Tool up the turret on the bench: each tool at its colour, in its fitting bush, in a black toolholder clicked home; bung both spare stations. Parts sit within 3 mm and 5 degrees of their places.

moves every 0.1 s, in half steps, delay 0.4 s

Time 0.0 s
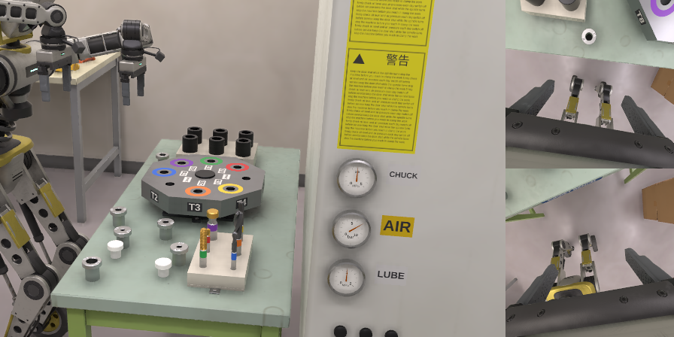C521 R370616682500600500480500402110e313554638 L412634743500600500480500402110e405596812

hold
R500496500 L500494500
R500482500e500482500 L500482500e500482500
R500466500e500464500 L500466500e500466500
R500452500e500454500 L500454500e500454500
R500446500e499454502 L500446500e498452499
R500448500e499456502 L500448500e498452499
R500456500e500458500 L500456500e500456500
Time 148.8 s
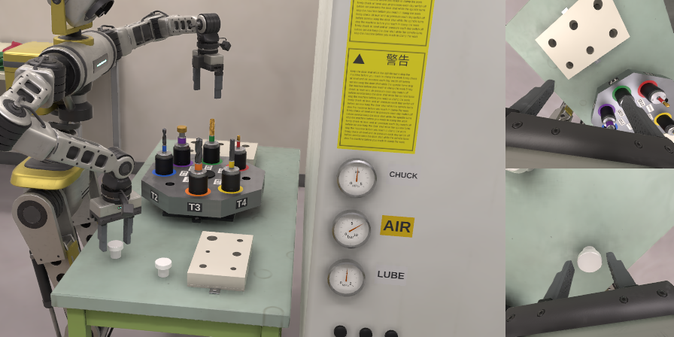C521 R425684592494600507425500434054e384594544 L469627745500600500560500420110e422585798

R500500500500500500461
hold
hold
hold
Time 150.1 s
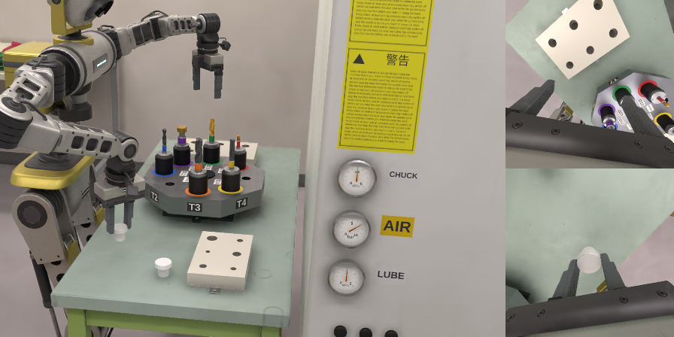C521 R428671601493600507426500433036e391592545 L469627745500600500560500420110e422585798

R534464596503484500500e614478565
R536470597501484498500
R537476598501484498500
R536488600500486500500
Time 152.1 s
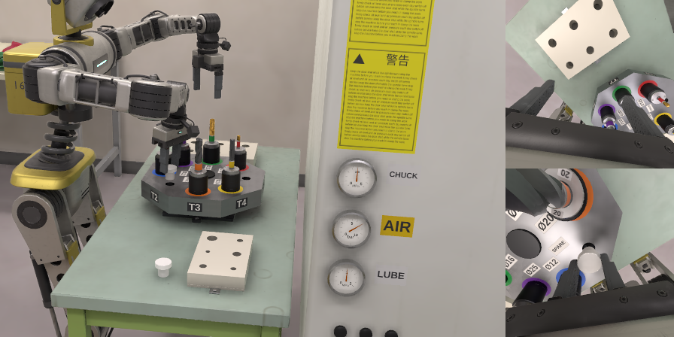C521 R450661659491599506447500415036e449592586 L469627745500600500560500420110e422585798

hold
hold
hold
R500528500
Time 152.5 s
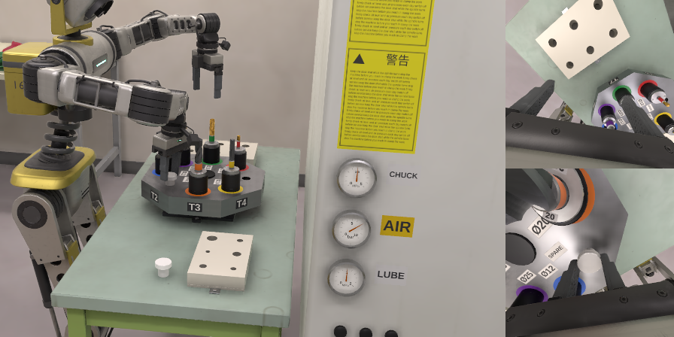C521 R450665659492600506447501415036e449594586 L469627745500600500560500420110e422584798

R500536500
R500540500
R500538500
R500532500
R498528499
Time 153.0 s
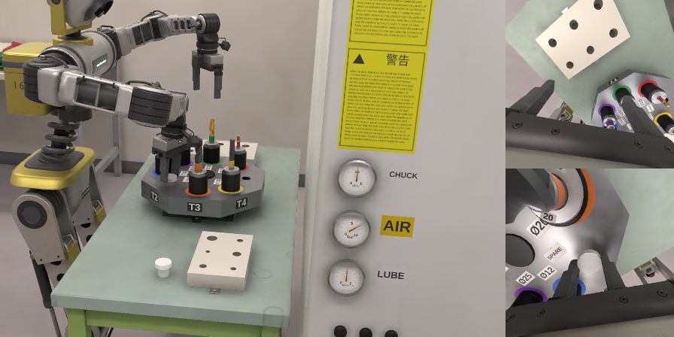C521 R450667659492600506447500415036e449595586 L469627745500600500560500420110e422585798

R498516499
R498504499
R498502499
hold
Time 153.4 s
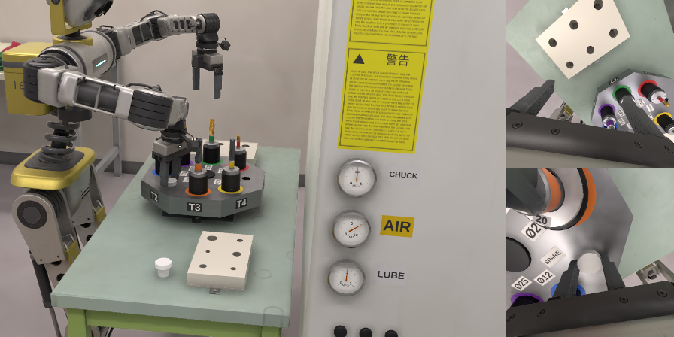C521 R450669659492600506447500415036e449596587 L469627745500600500560500420110e422584798

hold
hold
R500500500500500500518
R500498500
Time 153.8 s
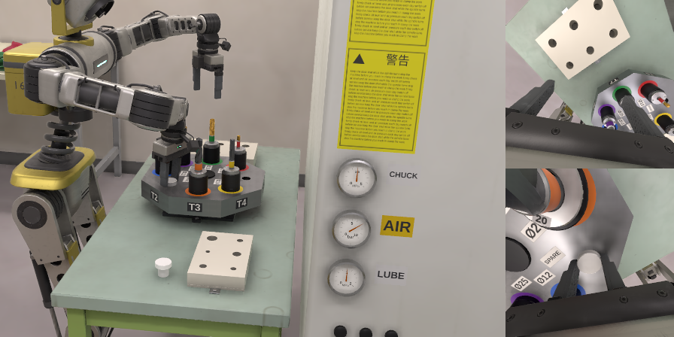C521 R450669659492600506447500415036e449596586 L469627745500600500560500420110e422585798

hold
R500494500
R500478500
R500458497
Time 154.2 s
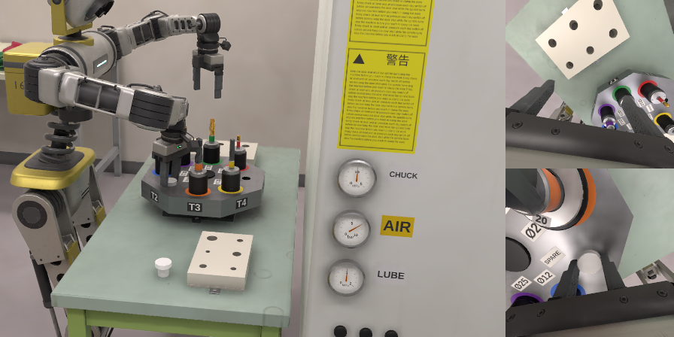C521 R450669659492600505447500415054e449596587 L469627745500600500560500420110e422585798

R500430490
R503412477
R505418448
R506442421498500499500e452460429
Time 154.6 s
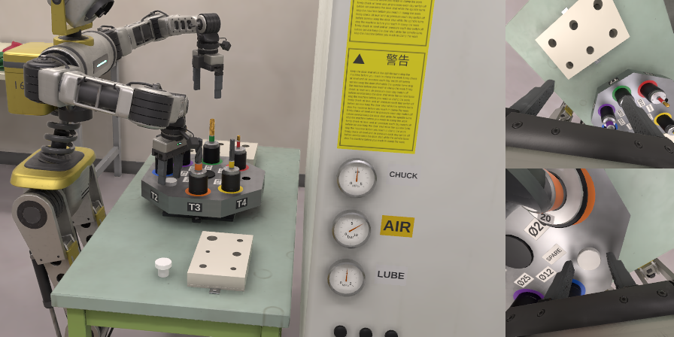C521 R449664659492600506447501415054e449593586 L469627745500600500560500420110e422585798

R507474404
R508500397497500498500
R509520392
R507530394497500498500
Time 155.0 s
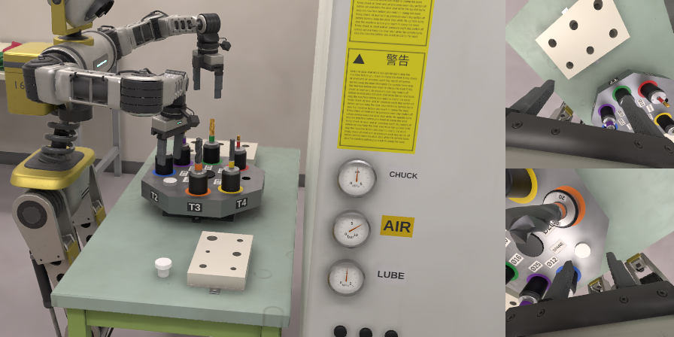C521 R450648649493600505447501415054e442584575 L469627745500600500560500420110e422584798

R509538398495500496500
R508542399495500496500
R510544401498500496500
R510546401498500496500
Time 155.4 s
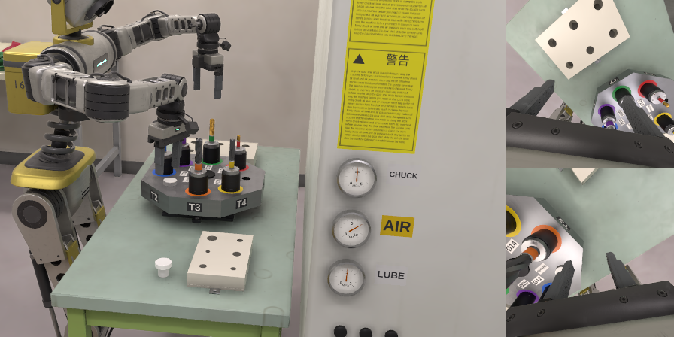C521 R452650626495600504447501415054e426586559 L469627745500600500560500420110e422584798

R510548401495500496500
R508548402495500496500e445506479
R508546402
R508542402
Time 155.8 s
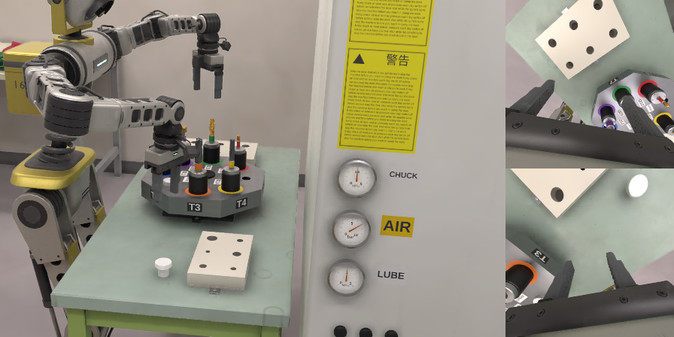C521 R454660605497600503447501415054e410590549 L469627745500600500560500420110e422584798

R507536414498500499500
R506528431
R505518455498500499500
R503510474
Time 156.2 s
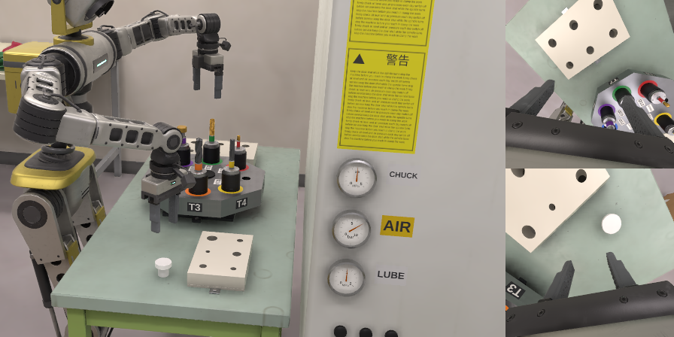C521 R456670584499600501447500415054e399592546 L469627745500600500560500420110e422584798

hold
hold
hold
hold
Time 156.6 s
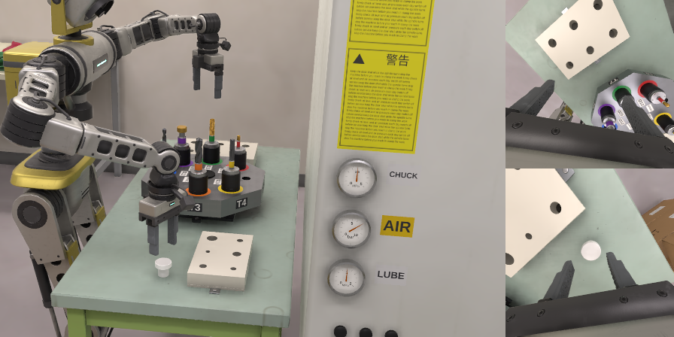C521 R456674573500600500447500415054e395593545 L469627745500600500560500420110e422584798

R502520501
R500540503
R499546502
R499538502
R500524500
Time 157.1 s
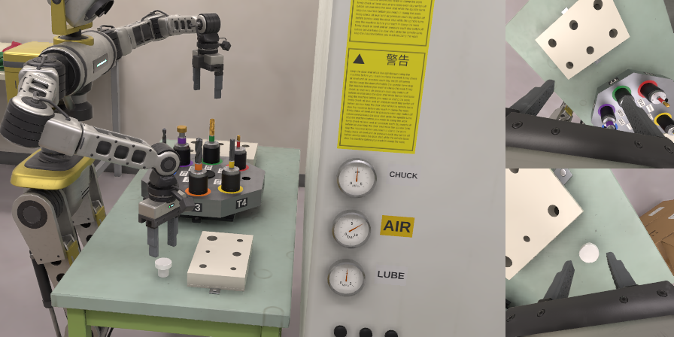C521 R457674573500600500447500415054e396593545 L469627745500600500560500420110e422584798

R500510500
hold
R500500500
R500500500501500498460
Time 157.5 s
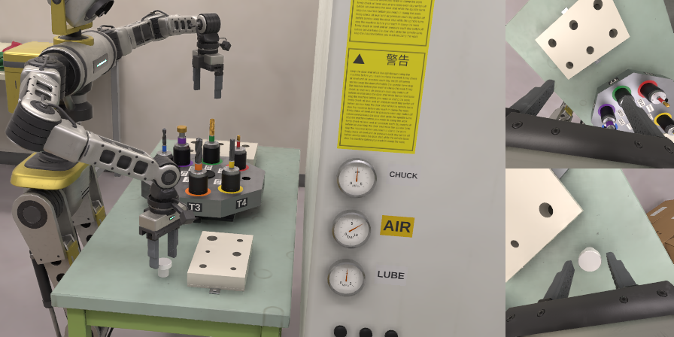C521 R456683573499600500447500415054e399595546 L469627745500600500560500420110e422584798

R500502500500500500460
R500502500500500500463
hold
hold
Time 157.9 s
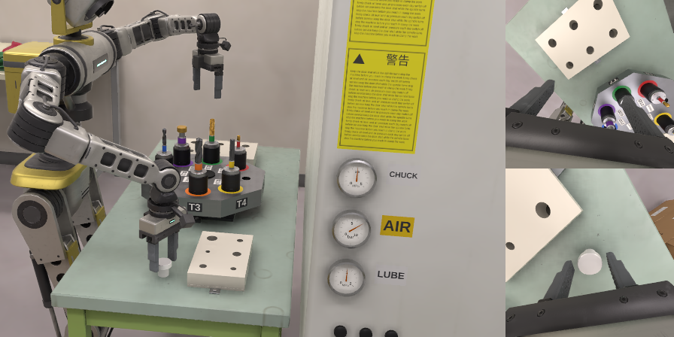C521 R457684573500600500447500415051e398595546 L469627745500600500560500420110e422584798

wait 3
R502480501
R506456505
R529432518
R554424532e541480509
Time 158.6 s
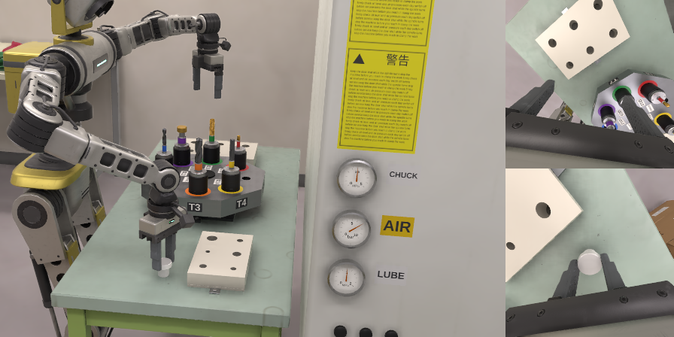C521 R457684573500600500447500415036e399595546 L469627745500600500560500420110e422584798

R574428545e568476518
R582438552
R585448557
R587452561
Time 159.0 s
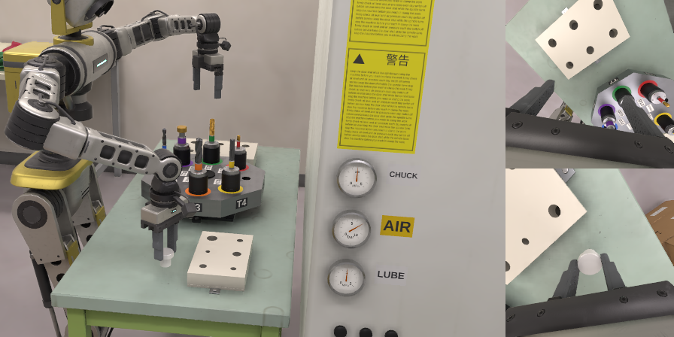C521 R461673575500600500447501415036e401592547 L469627745500600500560500420110e422584798

R585458567
R583460573
R578466579
R571468584
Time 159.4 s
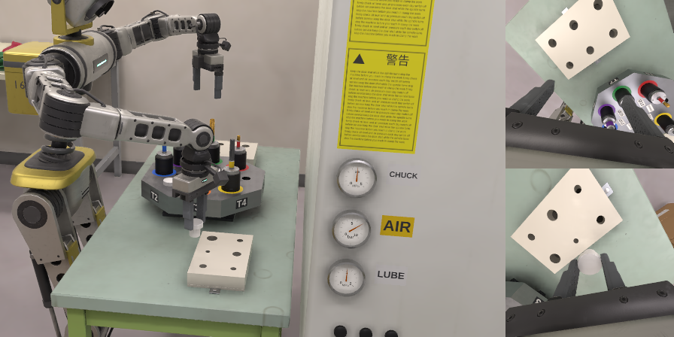C521 R478660587500600500447500415036e419589554 L469627745500600500560500420110e422584798

R559472593
R552474599e562488580
R539480605e554488581
R530484610e547488583
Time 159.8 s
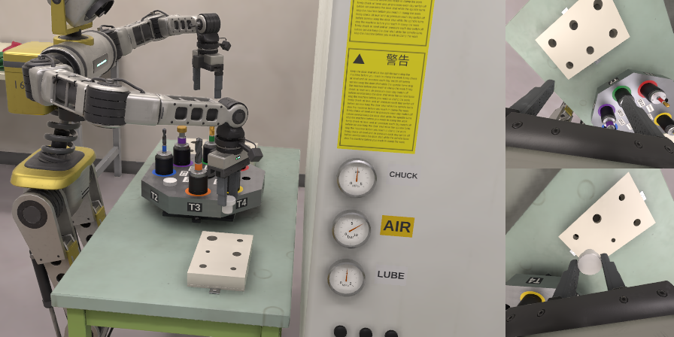C521 R495652603499600500447500415036e436587568 L469627745500600500560500420110e422584798

R518490613e539498579
R508494613e534498580
R498502613e526502577
R494506615
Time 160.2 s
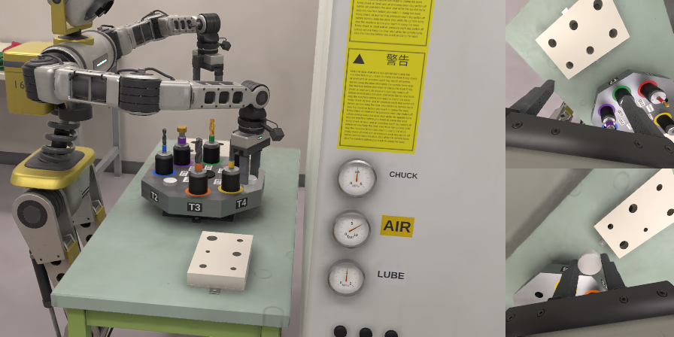C521 R505647624500600500447500415036e448584585 L469627745500600500560500420110e422584798

R486516614
R483524609
R484534594
R487538574
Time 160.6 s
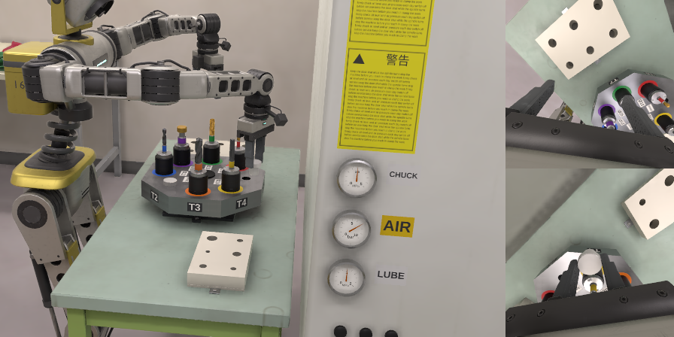C521 R507647649500600500447500415036e454585603 L469627745500600500560500420110e422584798

R491532544
R497520520
R499508507
hold
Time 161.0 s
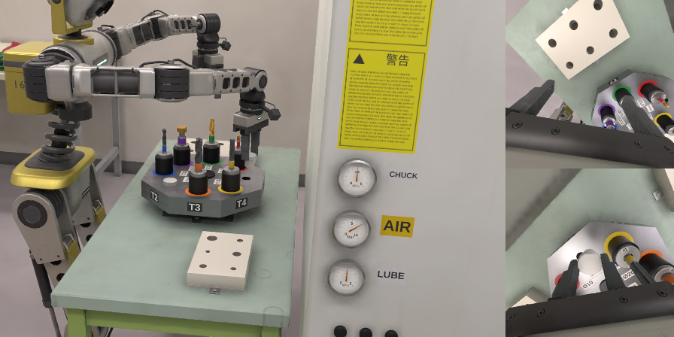C521 R504652671500600500447500415036e456589618 L469627745500600500560500420110e422584798

hold
hold
R500516497
R498532499
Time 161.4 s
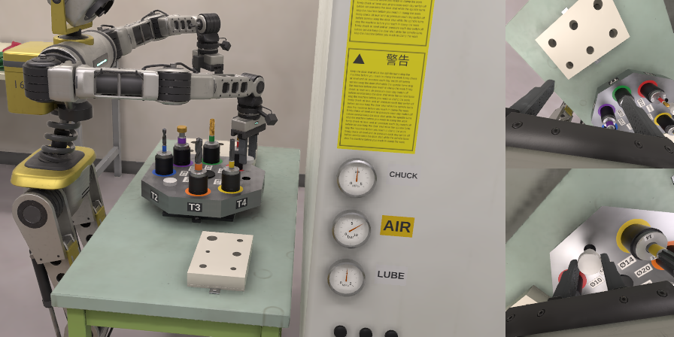C521 R503656675500600500447500415036e456590621 L469627745500600500560500420110e422584798

R500538500
R502534501
R500532500
R500530500
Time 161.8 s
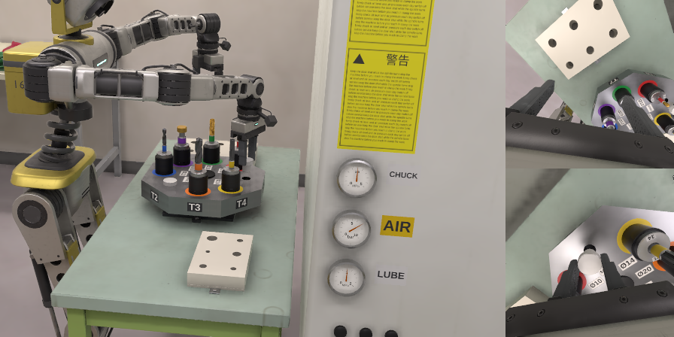C521 R503659675500600500447500415036e456592621 L469627745500600500560500420110e422584798

R498542499
R498552499
R498558499
R498562499499500502500
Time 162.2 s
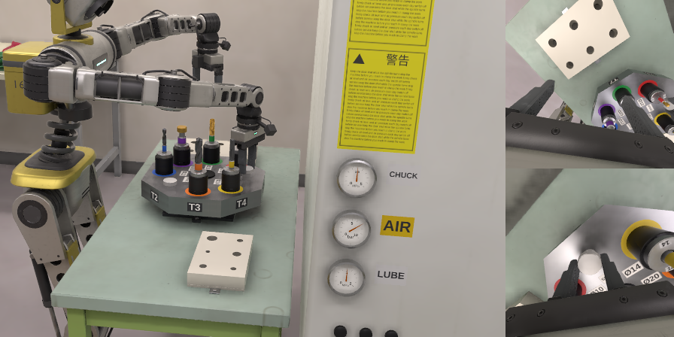C521 R503664675501600500447501415036e456595622 L469626745500600500560500420110e422584798

R498554499
R498542499
R498520499
R498506499
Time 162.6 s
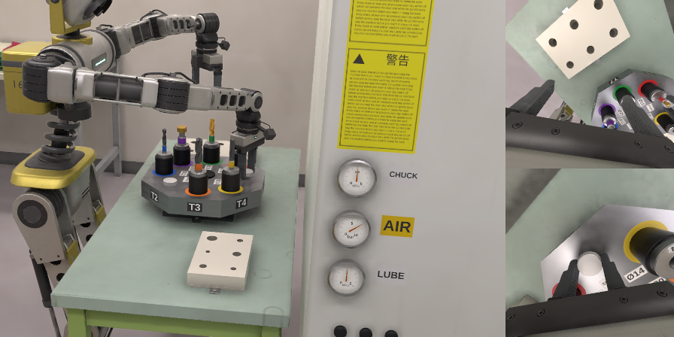C521 R503668675501600500447501415036e456597623 L468627745500600500560500420110e422584798

R498502499
hold
hold
hold
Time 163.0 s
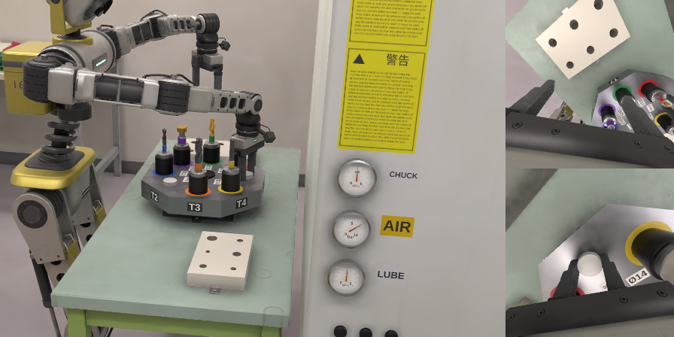C521 R503669675501600500447501415036e456597622 L469627745500600500560500420110e422584798

R498500499
R498498499500500503518
hold
R500496500
hold
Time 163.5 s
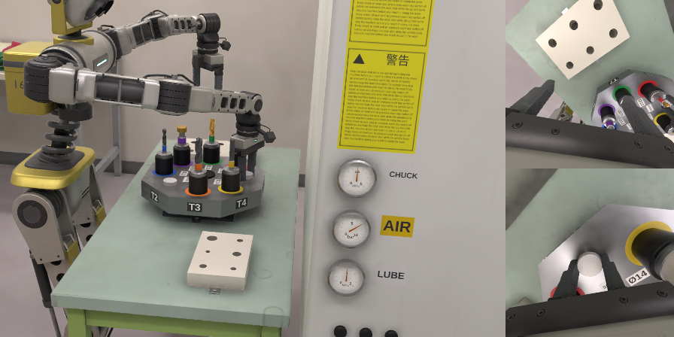C521 R503669675501600500447501415036e456597622 L469627745500600500560500420110e422584798

R500494500
R500482500
R500472500
R500478500
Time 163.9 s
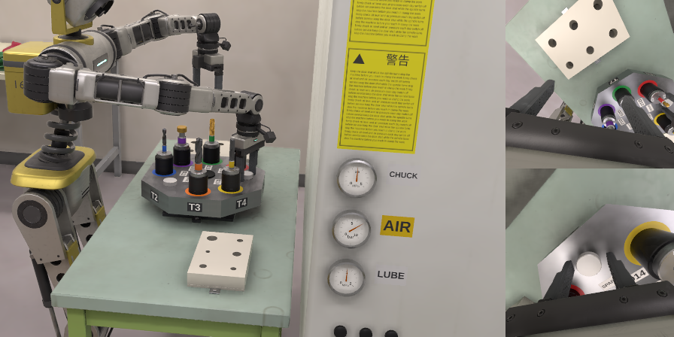C521 R503668675500600500447500415054e456597622 L469627745500600500560500420110e422584798

R500490500500500500460
R500500500500500500460
R500502500500500500460
R500506500500500500485
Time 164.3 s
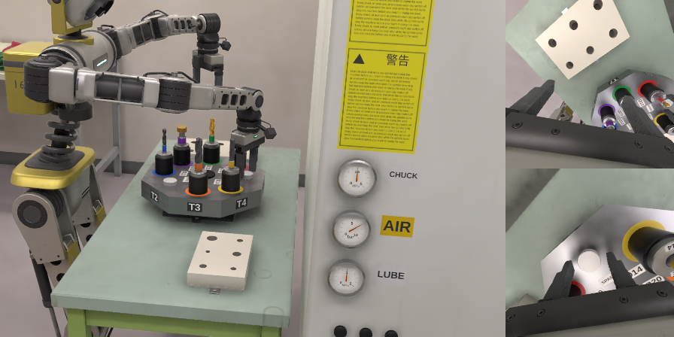C521 R503664675500600500447500415054e456595622 L469627745500600500560500420110e422584798

R500508500
R500520500
R500530500
R500542500
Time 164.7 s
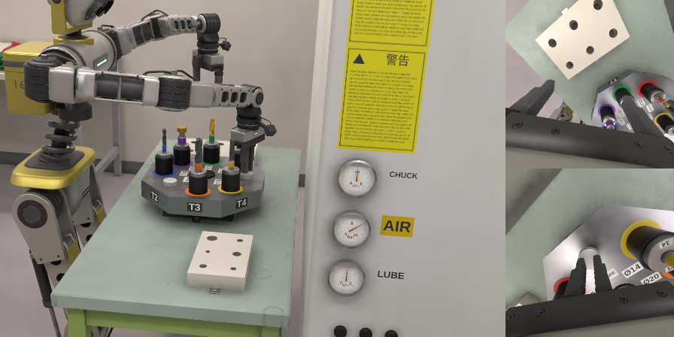C521 R503664675500600500447500415008e456595622 L469627745500600500560500420110e422584798

R500554500
R500556500
hold
hold
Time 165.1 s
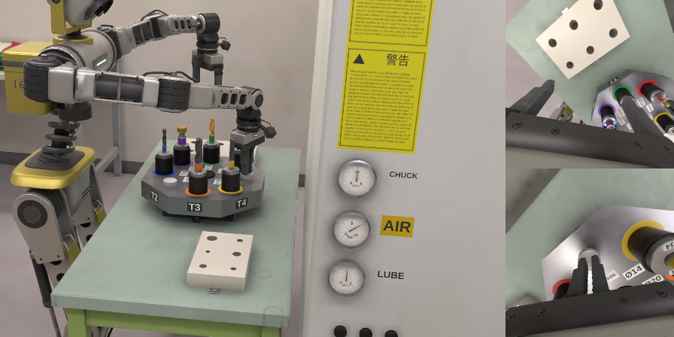C521 R503665675500600500447501415008e456596622 L469626745500600500560500420110e422584798

R500530500
R500508500
R500470500
R500428500500500500540
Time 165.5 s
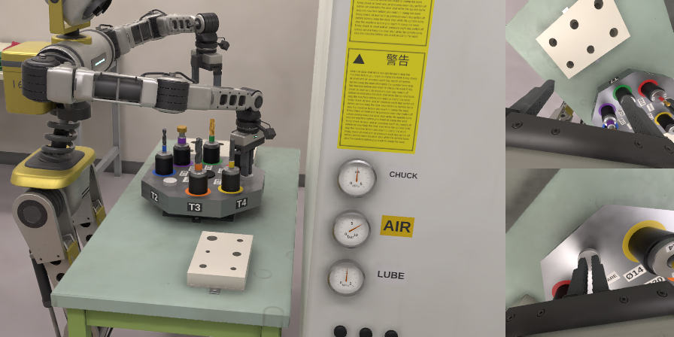C521 R503666675500600500447500415008e456597623 L468626745500600500560500420110e422584798

R497396498500500497540
R495390493500500500540
R493390492500500500540
R491392488500500500540
